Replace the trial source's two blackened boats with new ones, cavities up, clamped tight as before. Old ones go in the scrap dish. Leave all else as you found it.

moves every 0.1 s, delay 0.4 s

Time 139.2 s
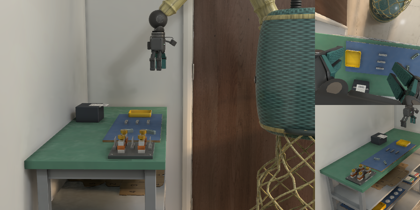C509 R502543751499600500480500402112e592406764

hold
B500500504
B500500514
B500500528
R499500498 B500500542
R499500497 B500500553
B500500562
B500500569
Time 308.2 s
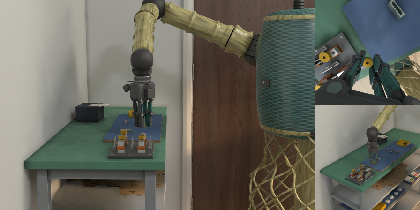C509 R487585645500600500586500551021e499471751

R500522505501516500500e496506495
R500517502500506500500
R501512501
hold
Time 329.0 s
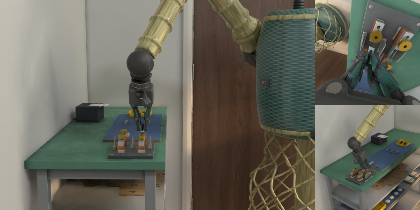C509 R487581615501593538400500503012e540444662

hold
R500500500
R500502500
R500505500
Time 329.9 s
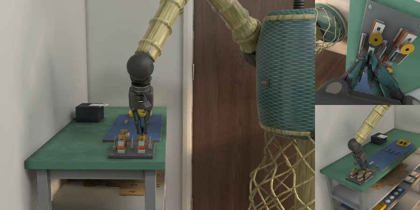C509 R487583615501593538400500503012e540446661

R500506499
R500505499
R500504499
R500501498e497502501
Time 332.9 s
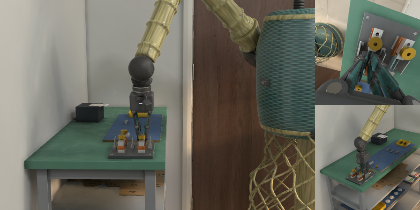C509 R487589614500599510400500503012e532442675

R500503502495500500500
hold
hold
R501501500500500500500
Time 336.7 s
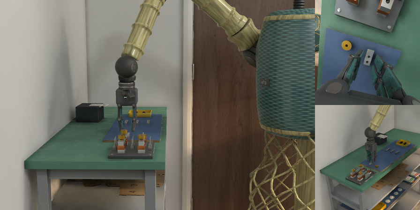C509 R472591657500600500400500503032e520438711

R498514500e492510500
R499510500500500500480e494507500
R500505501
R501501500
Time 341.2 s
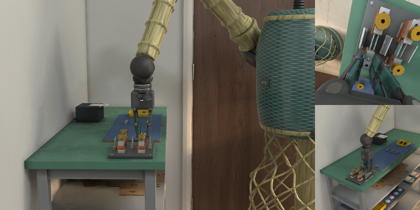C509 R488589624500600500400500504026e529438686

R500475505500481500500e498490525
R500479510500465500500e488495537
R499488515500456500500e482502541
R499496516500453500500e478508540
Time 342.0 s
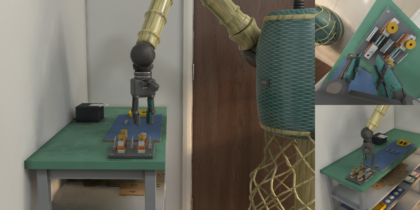C509 R488579629499600500412500452036e524435705

R500500514500452499500e482518536
R500500514500452499500e483519535
R500500514500452500500e485519534
R500500515500452500500e487519533
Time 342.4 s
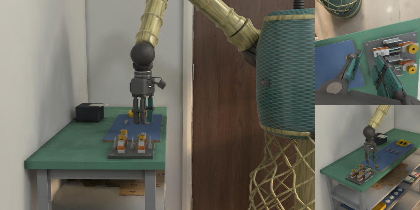C509 R487579635499600500465500406036e515441722

R500501515500452500500e488520531
R500503514500452499500e489520529
R500507514500452499500e489521526
R500512514500454500500e489523522
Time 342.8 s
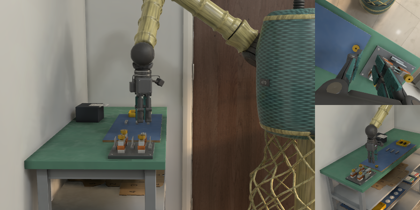C509 R487579641499600500536500407036e509450737

R500519511500462500500e489523515
R501525509500472500500
R500523504500484500500
R500516501
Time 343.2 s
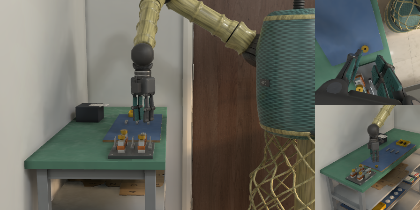C509 R487581648500600500588500453036e504459748

R501508500
hold
R500500500500500500500
hold
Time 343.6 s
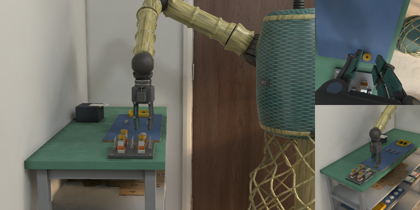C509 R487590651500600500599500486036e501465749

hold
hold
hold
R500506500
R499512501
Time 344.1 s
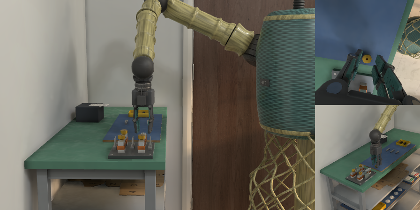C509 R487591651500600500599500486036e501465749

R499513501e496508497
R500510500500500500482e497507498
Re498504499
hold
R500500499
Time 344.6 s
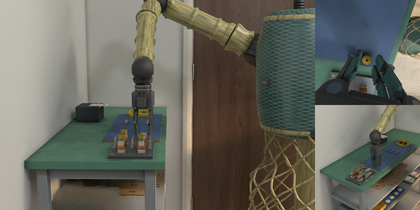C509 R487595651500600500599500486036e500467748

R500498499
R500486499500498500500
R500472498500493500500
R501463493500478500500e506491510
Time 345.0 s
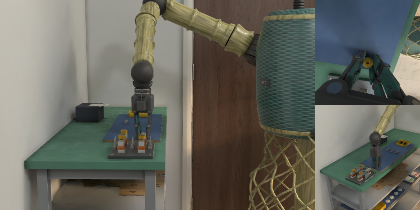C509 R487597651500600500599500486021e499468748

R501463487500462500500e502498508
R500474483500452500500e498505502
R500485482500449500500e494511497
R502493482500448500500e492515494
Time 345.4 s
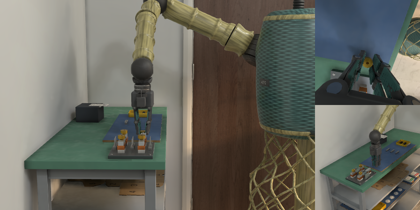C509 R487589650500600500600500495021e502465750

R501495482500448500500e492515492
R501499482500448500500e492516491
R501500482500448499500e493515491
R501500482499448499500e493515490
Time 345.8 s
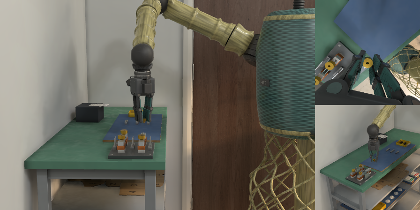C509 R487579643500600500579500561021e500468750

R501500483499448500500e493516490
R501500482499447500500e494514489
R501500482500447500500e494515488
R501499482500447500500e494515488
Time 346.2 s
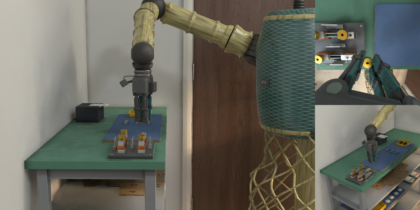C509 R487578636500600501514499599021e496475746

R501501483500449500500e495513488
R501503484499453500500e496512488
R501506486499460500500e496513490
R500509492500475500500e497510493
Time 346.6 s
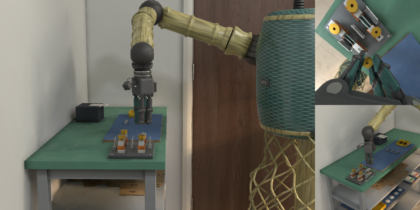C509 R488578628500600500440500580021e494481741

R500511497500489500500e498507496
Re499504499
R501502500
hold
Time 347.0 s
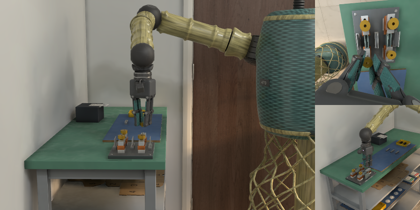C509 R488580622500600500404500528021e492486736

hold
R500501500
R500504500
R500505500
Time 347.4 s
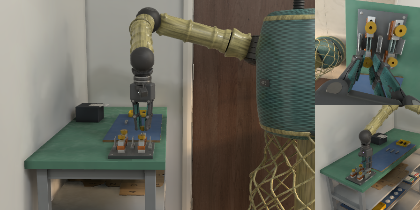C509 R488582622500600500403500523021e492488736

R500504500
R500503500
R501503500500504500500
R501502500500522500500e500499498
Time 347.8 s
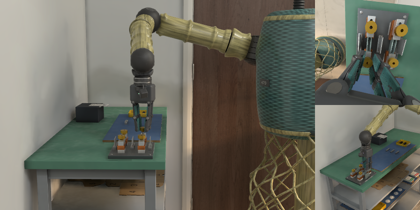C509 R488584622500600500403500524021e492488736

R500501500500542500500
R500501500500551500500e503490495
R500501500501553500500
R500501500501553500500e504487494
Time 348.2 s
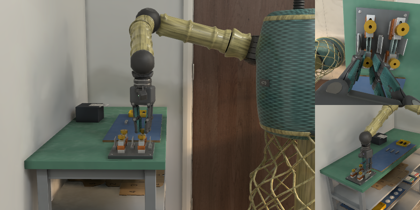C509 R488585622500600500407500536021e492488735

R500501500501554500500e503489495
R500501500500554501500
R500501500501553501500e505486493
R500501500501549500500
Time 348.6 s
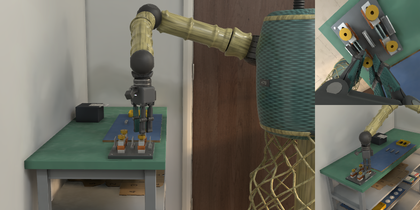C509 R488585622500600500459500591021e493483733

R500500500500536500500
R500500500500524500500e503492496
R500500500501518500500
R500500500500518500500e501497497
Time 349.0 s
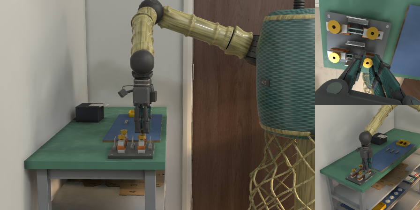C509 R488585622500600500534500594021e495477731

R500500500500518500500
R500500500501517500500
R500500500501526500500e504492495
R500500500500541501500e506487493
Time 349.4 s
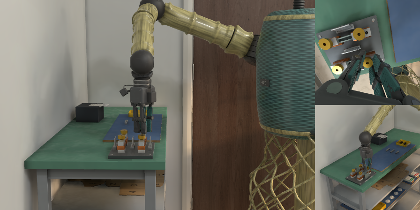C509 R488585622500600500562500579021e496474730

R500500500500550501500
R500500500501553500500e509482488
R500500500501554500500
R500500500501555500500e511480486
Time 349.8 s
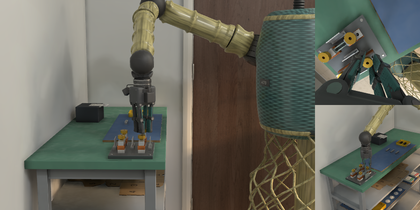C509 R488585622500600500589500546021e498471727

R500500500501555501500
R500500500501556501500e514479482
R500500500501556500500
R500500500501557500500e517477479
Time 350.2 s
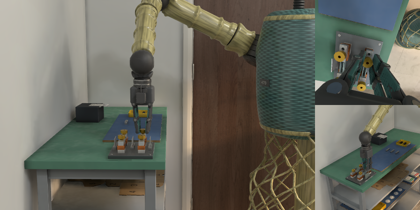C509 R488585622500600500595500469021e502463722

R500500500501558501500
R500500500501559501500e522476473
R500500500501559501500
R500500500501558501500e525478470
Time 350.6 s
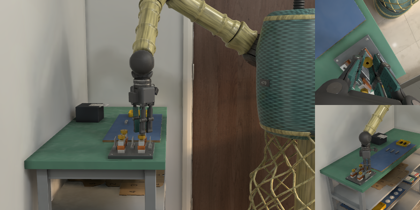C509 R488585622501600500541500409021e508453714

R500500500501558501500
R500500500501559501500e527482467
R500500500501559500500
R500499500501558500500
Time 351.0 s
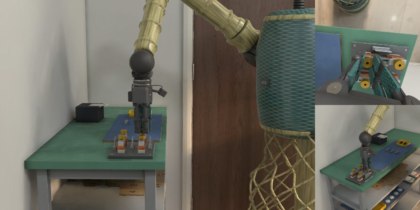C509 R488585622500600500456500410021e518444702

R500499500501558501500e531488465
R501498500501559501500
R500497500501555501500
R500497500501534501500
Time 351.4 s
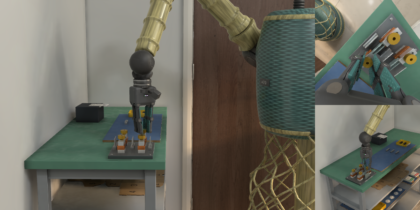C509 R487585622501600499403500476021e529437689

R500497500501512501500
hold
hold
R500499500
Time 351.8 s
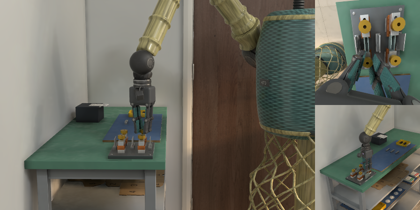C509 R487585622500600500412500547021e540434676

hold
hold
hold
hold
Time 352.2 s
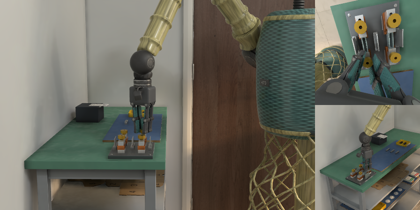C509 R488585622500600500412499548021e541434675

hold
hold
hold
R500500500500500500512
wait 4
R501500500500485500500
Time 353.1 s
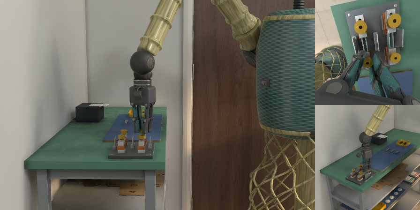C509 R487585622500600500412500548032e540434675

R501500500500461500500
R500500501500446499500e472506533
R500500501500442499500
R499500500499442499500e469511536
R500500499499442500500e470514535
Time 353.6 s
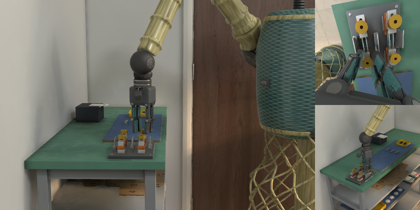C509 R488585621500600500406499533033e537434679

R500500500500441500500
R501500501500441500500e472519532
R500500500500442499500
R500500500500442499500e474523530
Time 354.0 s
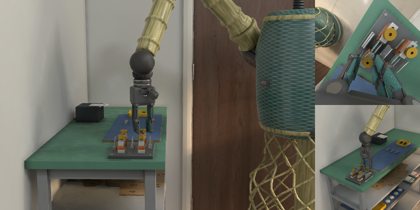C509 R488585622500600500413500450033e525439694

R500500499499442500500
R501500499499442500500e478524527
R501500500500442500500
R500500500500444499500e482524522
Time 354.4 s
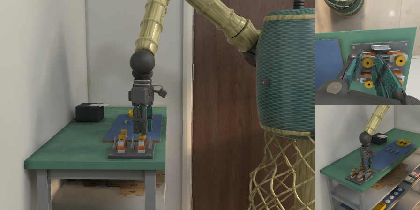C509 R487585622500600500483500401033e513447707

R500500500500444499500e483524520
R501501500500444500500e485523518
R500500500500445500500
R500500500500446500500e489521514
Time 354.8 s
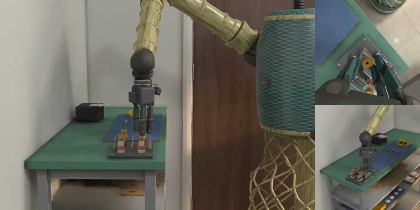C509 R488585622500600500564500423033e505457718

R501500499500446500500
R501501500500447499500e491519512
R501500500500447499500
R500500500499447500500e492518511
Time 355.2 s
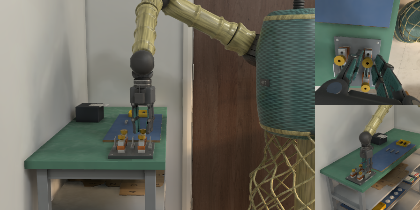C509 R487585622500600500600500494033e500467725

R500499499499447500500
R500500500500447500500e493517508
R500500500500447500500
R501500500500447499500e494517508
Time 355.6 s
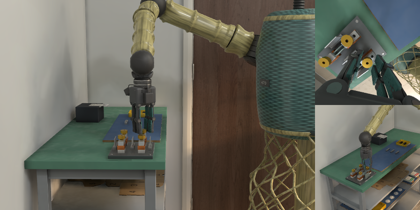C509 R488585622500600500574500567033e496474729

R501500499500446500500
R500501500500446500500e496513504
R500500499500447500500e496513506
R500500500500447500500
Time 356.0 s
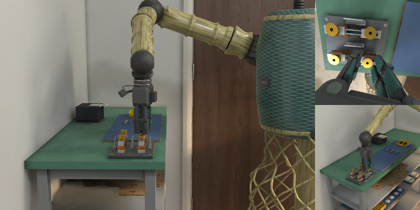C509 R487585622500600500504500600033e494481732

R501500500500447499500e496513505
R501500500500450499485
R500500500500469500500
R500500500500489500500
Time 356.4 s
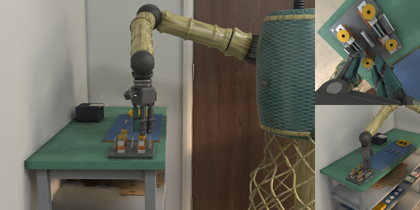C509 R488585622500600500432500573033e492486734

R500499500500498500500
hold
hold
R500499500500522500500e501498500
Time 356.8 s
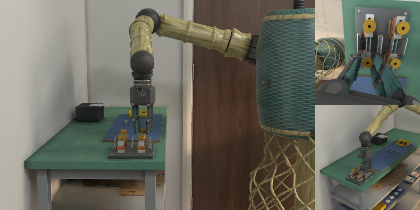C509 R488585622500600500403500524022e491489735

R500499500500544500500
R500499500500553500500e503489496
R500499500500554501500e503489496
R500499500500553501500
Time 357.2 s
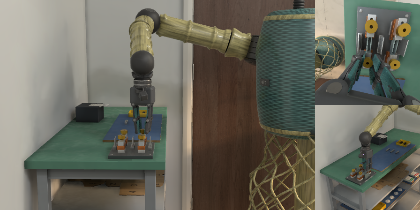C509 R488585622500600500404500527022e491488735

R500499500501553500500e504487494
R500499500501554500500
R500499500501554501500e505486494
R500499500501553501500
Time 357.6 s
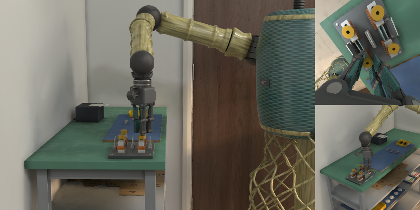C509 R488585622500600500450500587021e493483734

R500499500500553501500e506484493
R500499500500554500500
R500499500501553500500e507483490
R500499500501553500500e507484490
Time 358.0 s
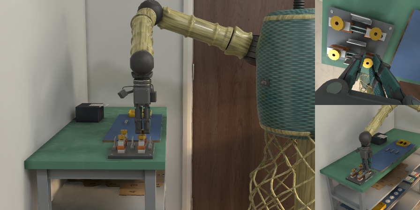C509 R488585622500600500527500596021e495478731

R500499500501553501500
R500499500501554501500e509481488
R500499500501545500500
R500499500500530500500
